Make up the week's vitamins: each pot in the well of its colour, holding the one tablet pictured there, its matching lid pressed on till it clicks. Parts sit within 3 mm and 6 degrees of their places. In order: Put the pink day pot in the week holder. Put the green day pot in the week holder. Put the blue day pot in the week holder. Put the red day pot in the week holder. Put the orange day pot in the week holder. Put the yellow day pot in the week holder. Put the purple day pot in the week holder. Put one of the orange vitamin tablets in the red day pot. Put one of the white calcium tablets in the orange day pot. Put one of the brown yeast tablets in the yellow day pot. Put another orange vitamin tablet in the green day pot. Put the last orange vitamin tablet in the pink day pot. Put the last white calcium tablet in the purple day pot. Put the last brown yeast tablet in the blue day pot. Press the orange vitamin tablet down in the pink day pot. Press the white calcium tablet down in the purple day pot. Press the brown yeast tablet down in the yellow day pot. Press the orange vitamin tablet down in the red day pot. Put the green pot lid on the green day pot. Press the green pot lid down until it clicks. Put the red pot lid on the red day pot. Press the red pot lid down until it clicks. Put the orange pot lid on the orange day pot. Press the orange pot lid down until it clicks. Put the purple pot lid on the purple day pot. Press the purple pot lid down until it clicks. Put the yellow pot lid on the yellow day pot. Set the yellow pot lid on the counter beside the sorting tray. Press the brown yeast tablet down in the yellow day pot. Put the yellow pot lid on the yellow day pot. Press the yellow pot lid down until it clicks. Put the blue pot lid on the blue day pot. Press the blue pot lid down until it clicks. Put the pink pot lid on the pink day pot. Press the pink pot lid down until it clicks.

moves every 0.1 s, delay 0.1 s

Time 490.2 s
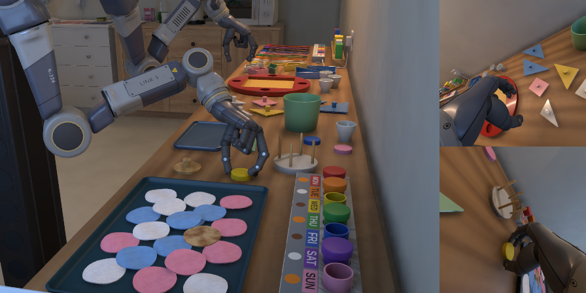C521 R510593464490590457593493464038t514519625i524573626m506571625r490543556l478542551e421574469 L515562618500600500401500487049t515485624i524421625m506421625r490460566l479461560e440567603

Rt501493500i500508500m500508500r500498504l501498502
Ri500506500m500507500r500499503l501498505
Rr500498506l500499504
Rt500499500r500499504l500499502
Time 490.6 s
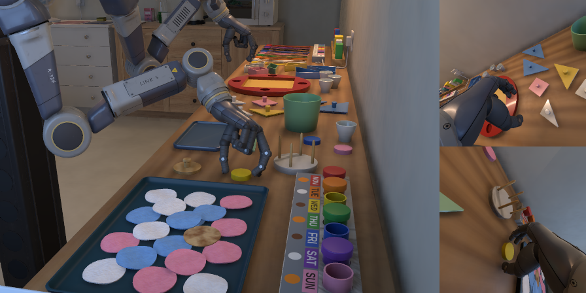C521 R510593464490590457593493464052t515513625i524581626m506580625r490541559l479540554e421574469 L515562618500600500401500487049t515485624i524421625m506421625r490460566l479461560e440567603

Rl500500502
Rr500500502
Rr500500502l500500502
R499498499r500500502
R499496499r500500502l500500502
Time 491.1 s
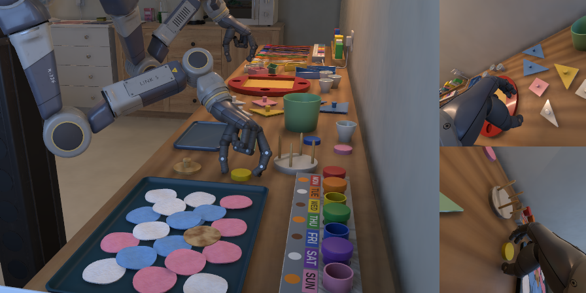C521 R510593464490590457593493464053t515512625i524581626m506581625r490540564l478540557e421574469 L515562618500600500401500487049t515485624i524421625m506421625r490460566l479461560e440567603

R499488500r500500502
R499481500502500500500l501500501
R499479498508499499500
R499481497514499499500
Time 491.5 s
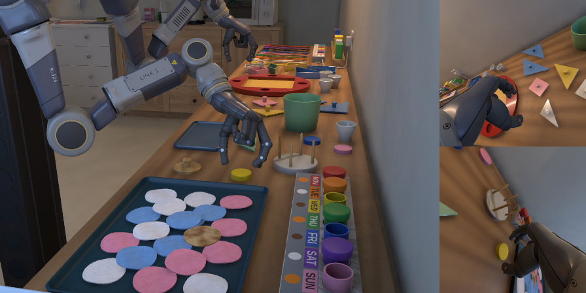C521 R510587464490591459593494464053t515512625i524581626m506581625r490540566l478539559e423574469 L515562618500600500401500487049t515485624i524421625m506421625r490460566l479461560e440567603

R499482496516500499500
R499484497515500498500
R499490498509500499500
R499496499503500500500
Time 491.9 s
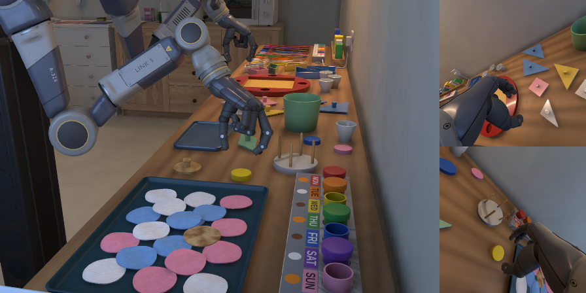C521 R510580464493598480593500464053t515512625i524581626m506581625r490540566l479539559e426573469 L515562618500600500401500487049t515485624i524421625m506421625r490460566l479461560e440567603

hold
hold
hold
Rt516507501i500509499m500505501r500500501
Rt542530493i501529494m500520502r500500517l500499506
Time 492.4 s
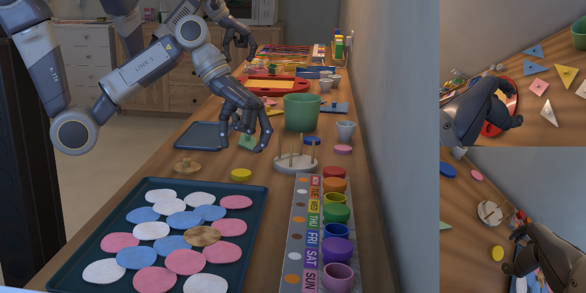C521 R510580464493598481593500464053t516513625i524581626m506581625r490540566l479539559e426573468 L515562618500600500401500487049t515485624i524421625m506421625r490460566l479461560e440567603

Rt552552477i502547483m500545496r496527548l496507529
Rt535566460i502548475m499559481r493579545l487541544
Rt502563456i501527483m498547476r493597513l479577521
Rt485541470i500510492r497573482l484570497
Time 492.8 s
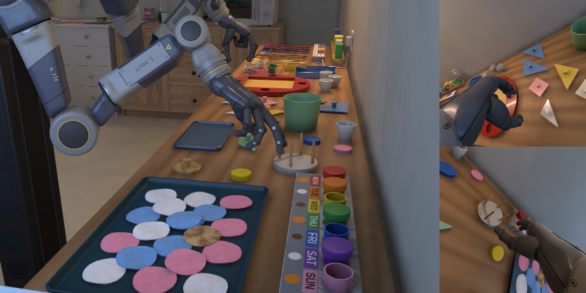C521 R510580464493598481593500464047t574574595i527635606m506638616r484593621l468562602e426573468 L515562618500600500401500487049t515485624i524421625m506421625r490460566l479461560e440567603

Rt489515490i500505495m499504496r500522488l496536486
Rt496500502i496494506m500491507r500503498l501512490
Rt497486511i491464523m499451521r501479513l502498502
Rt487473513i491431527m500410501r504430509l506462514
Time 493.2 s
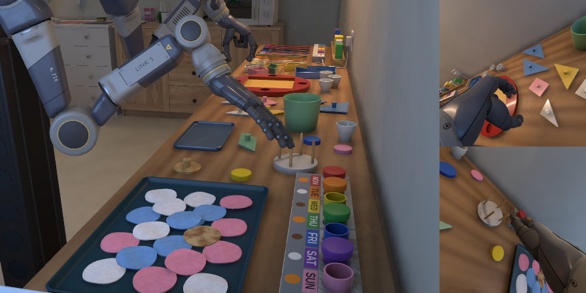C521 R510580464493598481593500464025t561599577i524635606m504642611r483636606l460619589e426573468 L515562618500600500401500487049t515485624i524421625m506421625r490460566l479461560e440567603

Rt475461507i495426514m502413466r507408474l514426497
Rt468458495i500445500m503449451r506433449l515433468
Rm502485467r503476456l504464458
Rt488485497l505492474
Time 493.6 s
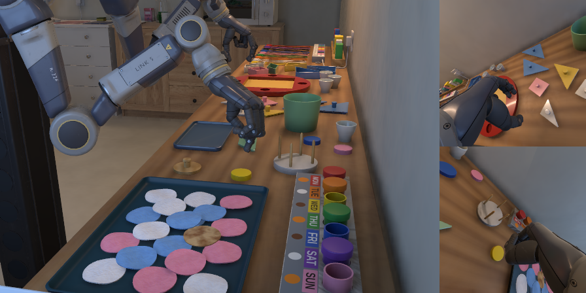C521 R510580464492598481593500464000t531555585i517554626m506545581r490540577l473541577e426573469 L515562618500600500401500487049t515485624i524421625m506421625r490460566l479461560e440567603

R499500499t495496498i500497499r500500495l503500491
R499499498t497498499i499501500m500500499r500500498l502500497
R503496493501501498500t498498498i500499500
R508493486501503495500i500498500
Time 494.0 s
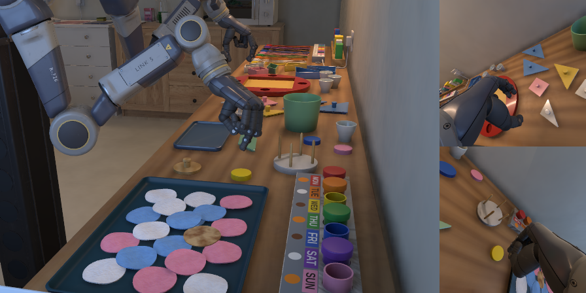C521 R510580463493598481593500464000t522545582i517549625m506544575r490540566l478539560e426573468 L515562618500600500401500487049t515485624i524421625m506421625r490460566l479461560e440567603

R515494477501504494500i500498500
R521496469501504493500
R525498465502504492500
R526499463502503493500
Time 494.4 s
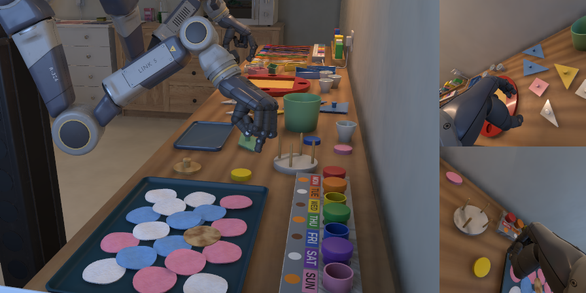C521 R519578452501599483591492459000t521544580i517547624m506544574r490540566l478539560e429572467 L515562618500600500401500487049t515485624i524421625m506421625r490460566l479461560e440567603

R526499463501503493500
R526501463501504492500
R527502462500504492500
R527503463500503492500
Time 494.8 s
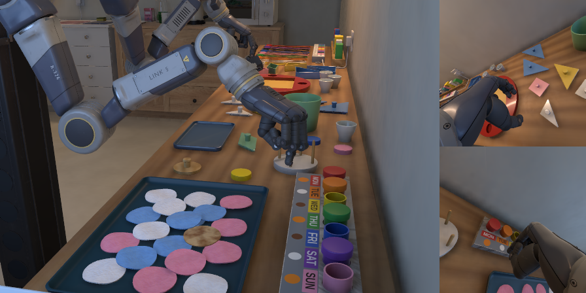C521 R531578436511598485587484453000t521544580i517546624m506544574r490540566l478539560e434570464 L515562618500600500401500487049t515485624i524421625m506421625r490460566l479461560e440567603

R525504464500503492500
R524505465500503492500
R519508473500503493500
R511512482500503494500
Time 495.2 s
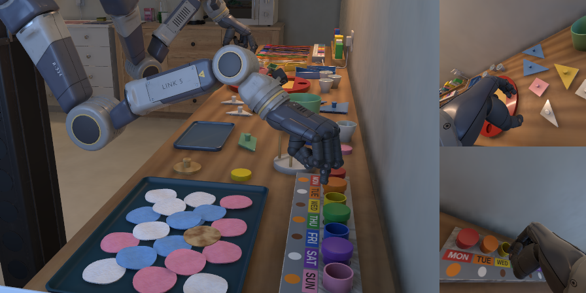C521 R543580420520597485582474449000t521544580i517546624m506544574r490540566l478539560e440566460 L515562618500600500401500487049t515485624i524421625m506421625r490460566l479461560e440567603

R504517491500502496500
R499521496
R498517499
R499511500
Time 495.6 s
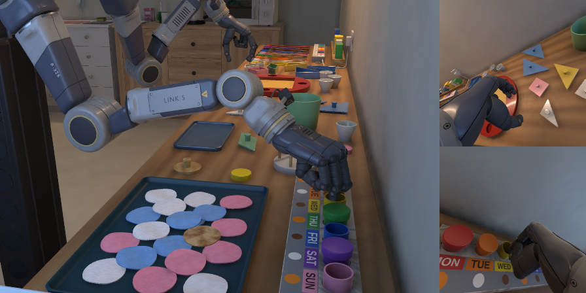C521 R545588416524596484580471447000t521544580i517546624m506544574r490540566l478539560e439567459 L515562618500600500401500487049t515485624i524421625m506421625r490460566l479461560e440567603

R500506502
R501502503
R501502503i500502501
R501501503
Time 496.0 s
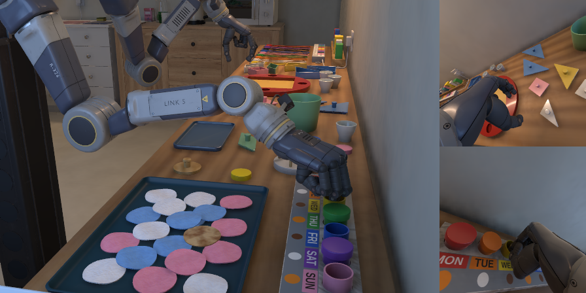C521 R546590417525596484580470448000t521544580i517547624m506544574r490540566l478539560e438567459 L515562618500600500401500487049t515485624i524421625m506421625r490460566l479461560e440567603

hold
R499500501
R499495500
R499490500
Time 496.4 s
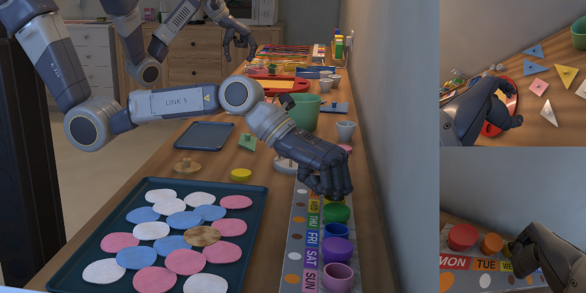C521 R546589418524596484580471448000t521544580i517549625m506544574r490540566l478539560e439567460 L515562618500600500401500487049t515485624i524421625m506421625r490460566l479461560e440567603

R499483500
R499479499i500499500
R498479494501502502500
R497481487503505503500
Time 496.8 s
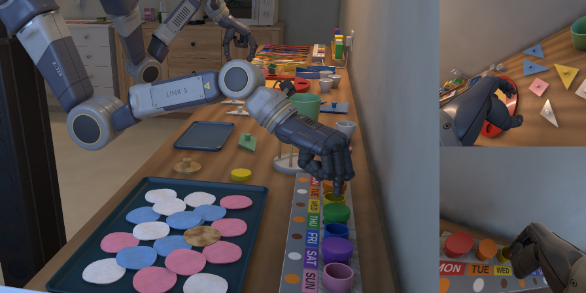C521 R546583418524596484580471448000t521544580i517549625m506544574r490540566l478539560e440566459 L515562618500600500401500487049t515485624i524421625m506421625r490460566l479461560e440567603

R497487475504508505500
R495493464505511507500
R494497457506512507500
R494499456507511507500
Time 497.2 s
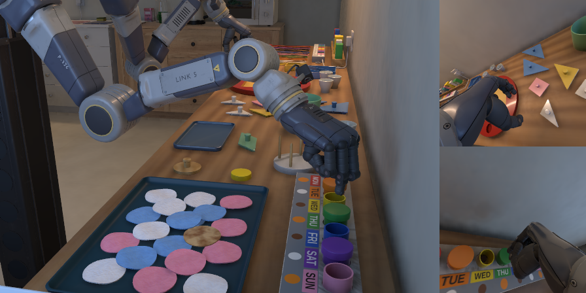C521 R545578408515598487575480437000t521544580i518547624m506544574r490540566l478539560e448561456 L515562618500600500401500487049t515485624i524421625m506421625r490460566l479461560e440567603

R494501458506511507500
R494503463506510506500
R495505472505509504500
R496506481504508503500
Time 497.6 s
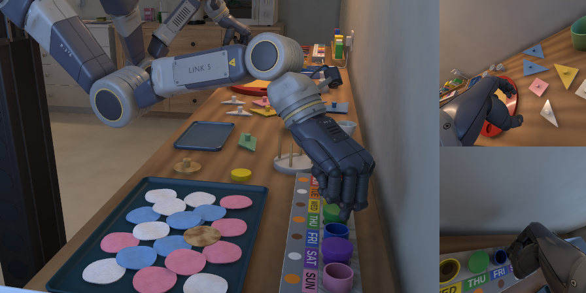C521 R542579388503600497563496423000t521544580i518547624m506544574r490540566l478539560e456551447 L515562618500600500401500487049t515485624i524421625m506421625r490460566l479461560e440567603

R498504491502504502500
hold
R499499500500500500500
hold
R499499502
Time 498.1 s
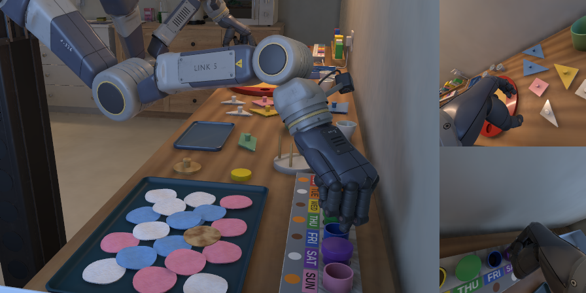C521 R541580385500600500559500419000t521544580i518547624m506544574r490540566l478539560e458547444 L515562618500600500401500487049t515485624i524421625m506421625r490460566l479461560e440567603

R500495510497500498500
R502491521495500496500
R504493535493500494500
R505497547491500493500
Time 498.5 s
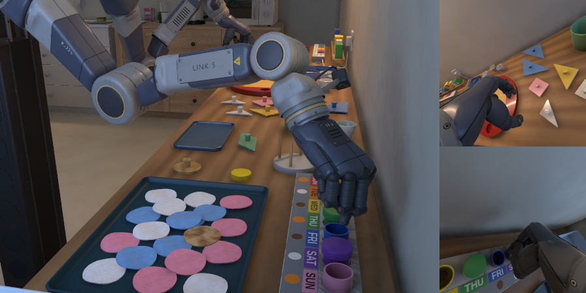C521 R542579389503600496559495419000t521544580i518547624m506544574r490540566l478539560e457550447 L515562618500600500401500487049t515485624i524421625m506421625r490460566l479461560e440567603

R506502552491499493500
R506506551491499494500
R504510541492500494500
R503514528494500495500
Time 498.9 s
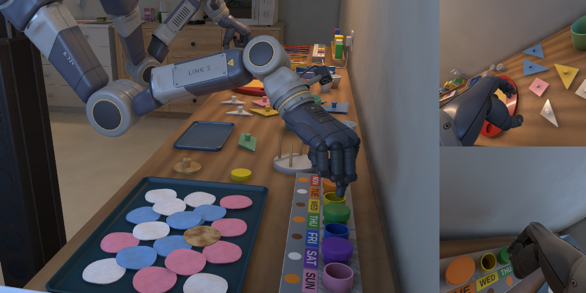C521 R545579411513598482558478422000t521544580i518547624m506544574r490540566l478539560e450559459 L515562618500600500401500487049t515485624i524421625m506421625r490460566l479461560e440567603

R502519513
R500523503
R499518499500500500500
R499511498
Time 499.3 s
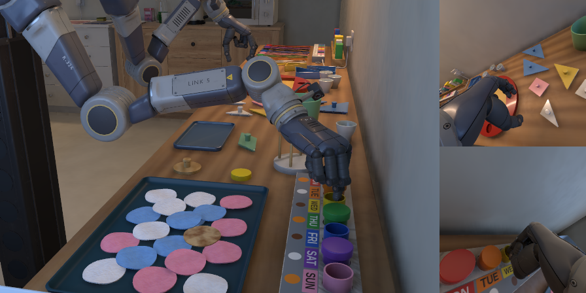C521 R547587418517596477557471423000t521544580i518547624m506544574r490540566l478539560e446563462 L515562618500600500401500487049t515485624i524421625m506421625r490460566l479461560e440567603

R498505499
R497501500
R497501500
R497501500
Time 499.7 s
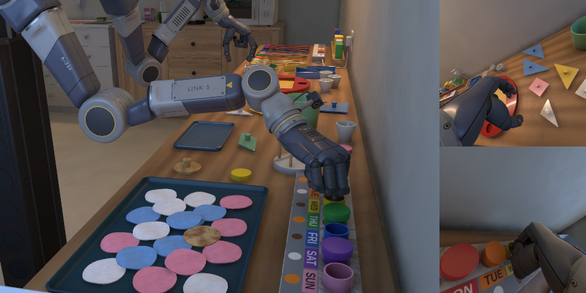C521 R546590418518596477557471423000t521544580i518547624m506544574r490540566l478539560e445563462 L515562618500600500401500487049t515485624i524421625m506421625r490460566l479461560e440567603

Ri499501500
R498500500
R499495500i499502501
R499489499
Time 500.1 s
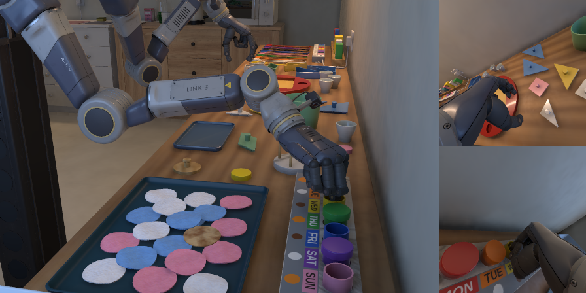C521 R546590418517596477557471423000t521544580i517546624m506544574r490540566l478539560e445564462 L515562618500600500401500487049t515485624i524421625m506421625r490460566l479461560e440567603

R499483499
R499479498i499500500
R499478494502498501500i500499500
R498479486504497503500
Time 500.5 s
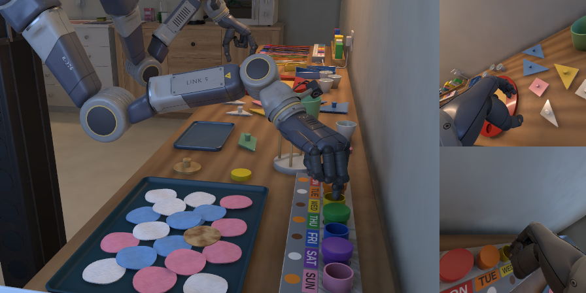C521 R546583418517596477557471423000t521544580i517549625m506544574r490540566l478539560e446563462 L515562618500600500401500487049t515485624i524421625m506421625r490460566l479461560e440567603

R496485471507496506500
R494491459509495507500
R493497455510495508500
R494501458509495507500
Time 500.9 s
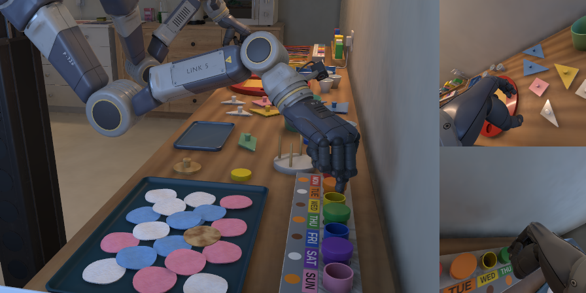C521 R544577407511599487564483425000t521544580i517548625m506544574r490540566l478539560e451558456 L515562618500600500401500487049t515485624i524421625m506421625r490460566l479461560e440567603

R496504468507496506500
R496506479505497505500
R497503490503498503500
hold
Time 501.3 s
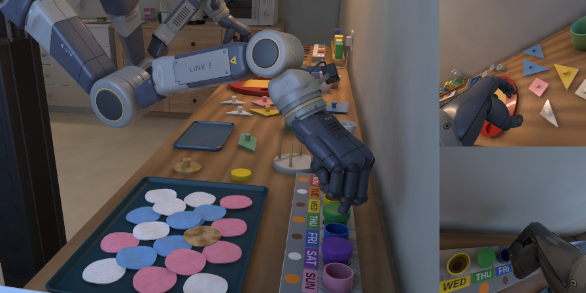C521 R542579393501600499569499428000t521544580i517548625m506544574r490540566l478539560e457550447 L515562618500600500401500487049t515485624i524421625m506421625r490460566l479461560e440567603

R499499500
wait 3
R499500500
hold
R499500500
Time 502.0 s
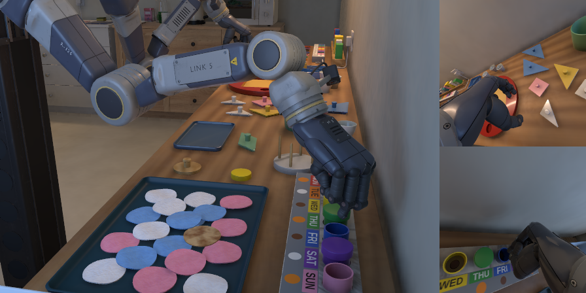C521 R542579392500600500570500428000t521544580i517548625m506544574r490540566l478539560e457550446 L515562618500600500401500487049t515485624i524421625m506421625r490460566l479461560e440567603

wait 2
R500495508498501498500
R500492517495501496500
R501494528493501494500
R503499538492501492500
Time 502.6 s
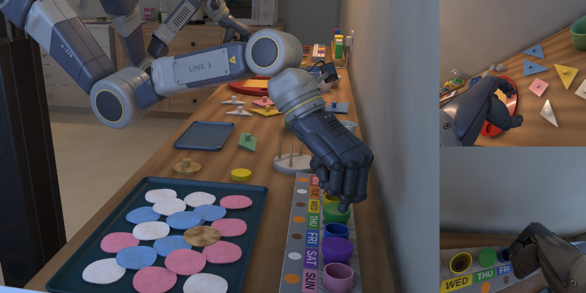C521 R542578396503600497569495428000t521544580i517548625m506544574r490540566l478539560e455552449 L515562618500600500401500487049t515485624i524421625m506421625r490460566l479461560e440567603

R504504542492502492500
R503508541492502492500
R502511533493501493500
R501515521494500494500
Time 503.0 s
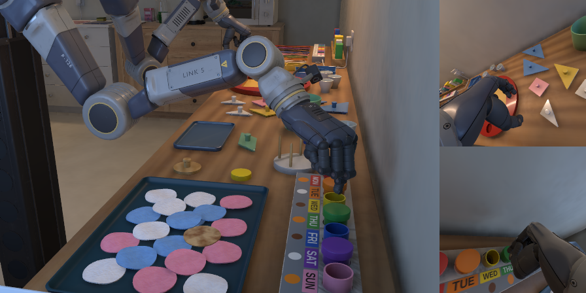C521 R545579413515598484566478428000t521544580i517548625m506544574r490540566l478539560e448561459 L515562618500600500401500487049t515485624i524421625m506421625r490460566l479461560e440567603

R500519510
R498522503
R498518500
R499512499
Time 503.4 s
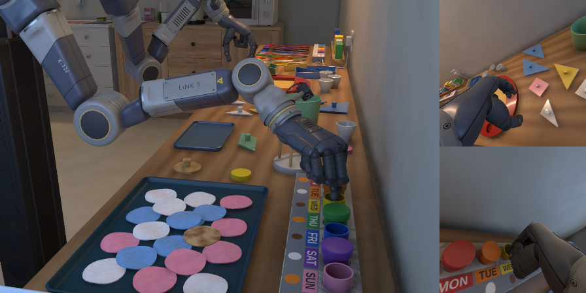C521 R545587419520596478564471429000t521544580i517548625m506544574r490540566l478539560e442565462 L515562618500600500401500487049t515485624i524421625m506421625r490460566l479461560e440567603

R500504499
R499502499
R500502498
hold
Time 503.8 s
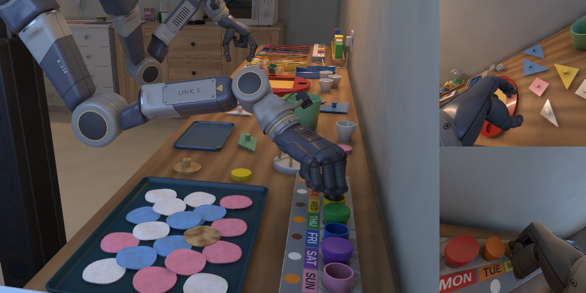C521 R546590419520596478564470429000t521544580i517548624m506544574r490540566l478539560e442565462 L515562618500600500401500487049t515485624i524421625m506421625r490460566l479461560e440567603

hold
R499501499
R498496499
R498490499
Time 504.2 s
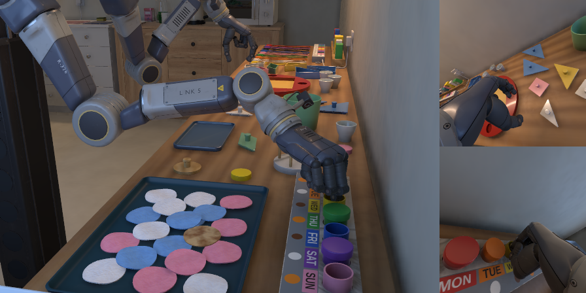C521 R546590419520596478564470429000t521544580i517548625m506544574r490540566l478539560e442565462 L515562618500600500401500487049t515485624i524421625m506421625r490460566l479461560e440567603

R499483499500501500500
R500479498
R499479493502500502500
R498480486505499504500
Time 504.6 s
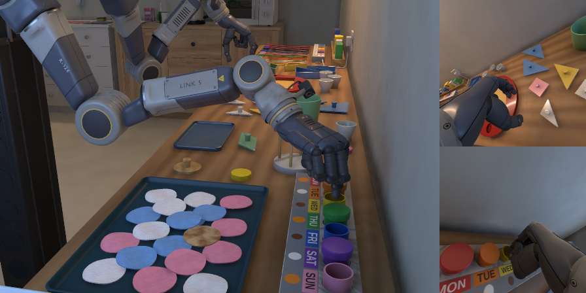C521 R546583418520596478564471429000t521544580i517548625m506544574r490540566l478539560e444564461 L515562618500600500401500487049t515485624i524421625m506421625r490460566l479461560e440567603

R496485472507499506500
R494491459508498508500
R494497455509498508500
R494501458509499507500
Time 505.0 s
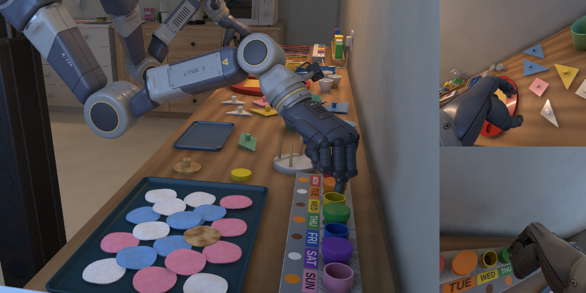C521 R544577407511599488567484428000t521544580i517548625m506544574r490540566l478539560e451558456 L515562618500600500401500487049t515485624i524421625m506421625r490460566l479461560e440567603

R495504468507499506500
R496505479505499505500
R498503490503499503500
R499501497
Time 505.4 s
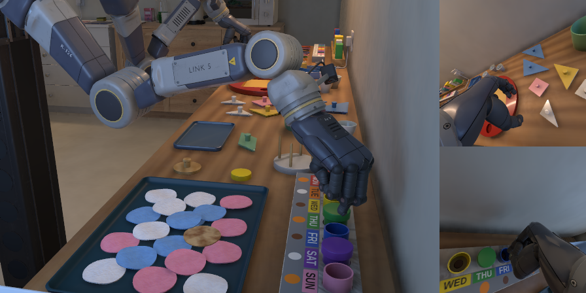C521 R542579393501600500570499428000t521544580i517548625m506544574r490540566l478539560e456550447 L515562618500600500401500487049t515485624i524421625m506421625r490460566l479461560e440567603

hold
hold
Rt500500502i500503501
R499499500t499498517i499517504m499501511
Rt496481538i500535504m498512533
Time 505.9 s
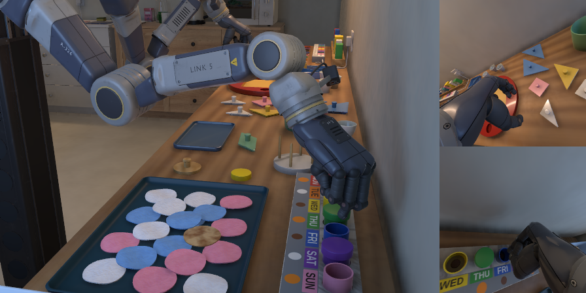C521 R542579392500600500570500428000t521544581i517549625m506544574r490540566l478539560e457550446 L515562618500600500401500487049t515485624i524421625m506421625r490460566l479461560e440567603

Rt495458540i503543501m499541547
Rt495449523i507536497m501555535
Ri506526495m502547515l501500500
Rt499482497m502526501
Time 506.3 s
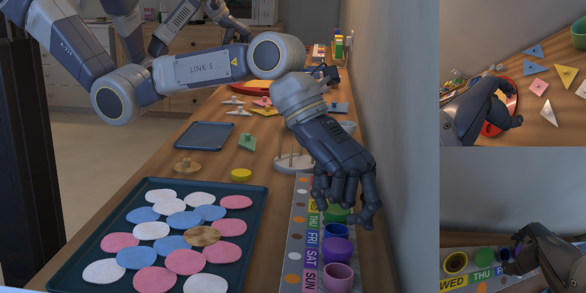C521 R542579392500600500570500428065t516506626i520592628m505581624r490540566l478539560e457550446 L515562618500600500401500487049t515485624i524421625m506421625r490460566l479461560e440567603

Rm500510500
hold
Rm500501500
hold
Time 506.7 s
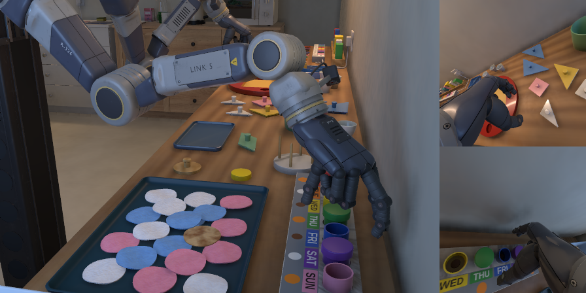C521 R542579392500600500570500428096t515488623i523605624m506606625r490540566l479539560e457550446 L515562618500600500401500487049t515485624i524421625m506421625r490460566l479461560e440567603

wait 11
R495497509500497500500t500511502i501495501m500495500
R490494519500493500500t500518502i501488501m500488500
R485495530500491500500t500516501i500489500m500488500
R480498539500491500500t500512500i500493499m500488500
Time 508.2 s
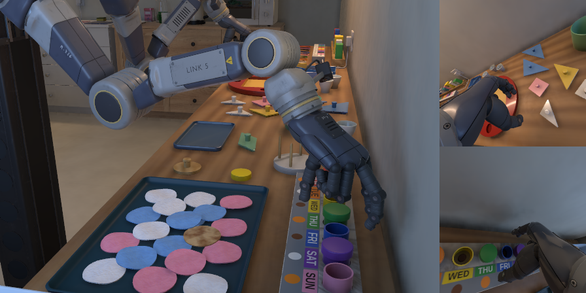C521 R540578397500600500573500432087t515498624i524598627m506601625r490540566l479539560e455552448 L515562618500600500401500487049t515485624i524421625m506421625r490460566l479461560e440567603

R478500544500490500500i500492499m500488500
R478501546500490500500t500507500i500489500m500488500
R477503547501491501500t500504500i500501500m500501500
R477504547501491501500t500509500i500501500m500501500r500500499l500500499
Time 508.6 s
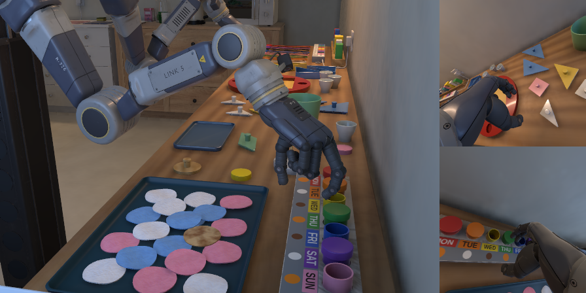C521 R532578416501600499583499444060t515510624i524585625m506585625r490540566l479539560e445563456 L515562618500600500401500487049t515485624i524421625m506421625r490460566l479461560e440567603

R478504546500490500500t500501500i500496500m500496500r500501500
R478504546500490500500t501500500i500496500m500495500
R477505547501491501500t500498500i500495500m500495500
R477506546501491501500t500502500i500499500m500499500
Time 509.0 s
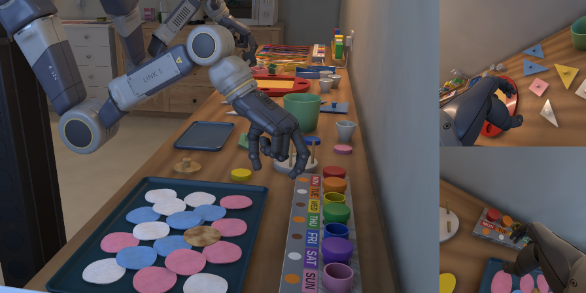C521 R522580437501600499590499457053t515515624i524583626m506582625r490541566l479539559e434570463 L515562618500600500401500487049t515485624i524421625m506421625r490460566l479461560e440567603

R479506544501490500500t500508499i500497499m500497499r500500498l500501499
R480507541501490500500t500501500i500499500m500499500r500499500l500500501
R484507533500491501500t500497500i500499500
R488506522500492501500
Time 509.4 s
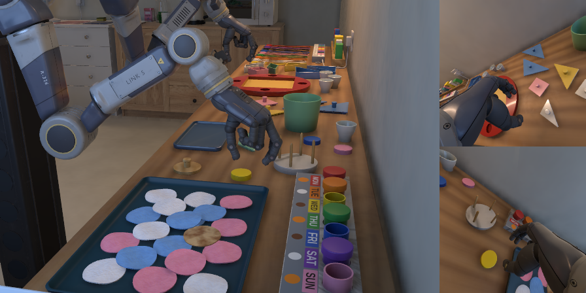C521 R513583457501600500595499470046t515519624i524580625m506579625r490541565l478539559e422574467 L515562618500600500401500487049t515485624i524421625m506421625r490460566l479461560e440567603

R494504511
hold
R499500499
hold
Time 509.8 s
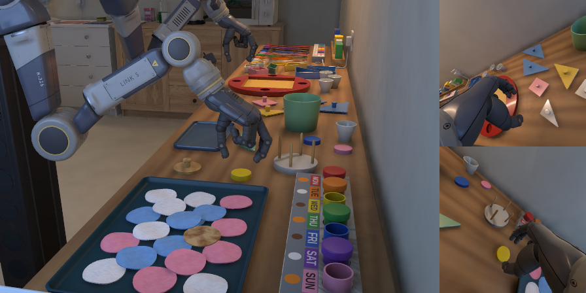C521 R510584463500600500597500477051t515514624i524580625m506580625r490540566l478539560e419575467 L515562618500600500401500487049t515485624i524421625m506421625r490460566l479461560e440567603

hold
hold
R499511499
R499522500
R499521500
